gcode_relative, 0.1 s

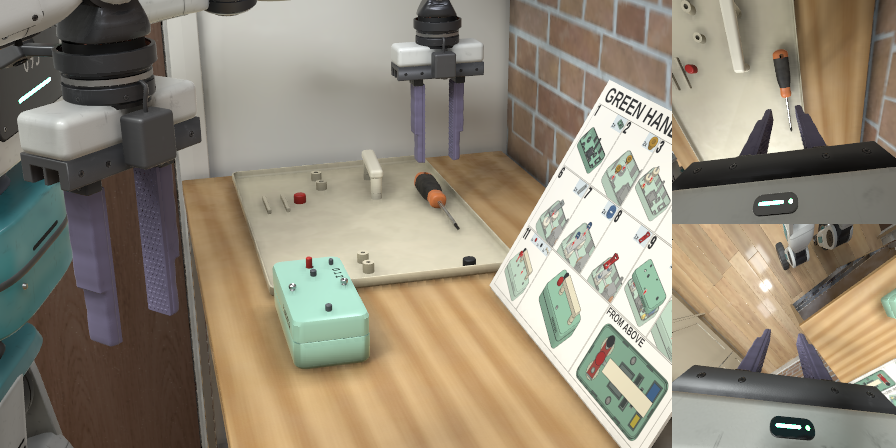R 323 -330 237, 0 0 -100, 52 85 0, 49. L 572 497 102, 0 -1 -100, 97 24 -1, 42. Base. Camera 529 -1031 574, -7 93 -36, 100 6 -3

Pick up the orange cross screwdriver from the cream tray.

T2 G91 G1 X0.5 Y1.5 Z-8.6 A0.0 B0.0 C0.0 S44.8
